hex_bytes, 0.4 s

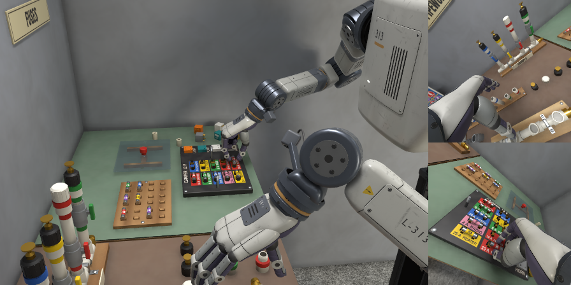R 61 588 1050, 0 100 0, -100 0 -5, 6, tips 15 32 124, 16 62 126, 6 44 69, -10 41 62, -22 40 55. L 38 426 416, 0 100 -1, 99 0 11, 96, tips 15 12 123, 21 -106 124, 4 -106 125, -13 -107 122, -28 -104 102. Base. Camera 629, 0 46 89, 100 0 0

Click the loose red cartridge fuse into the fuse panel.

7FD8047C480E801800FFF80185D80580A7A28038008018158008008008087F6821800800800800800800000800800800800800800800800800800800800800800800800800800
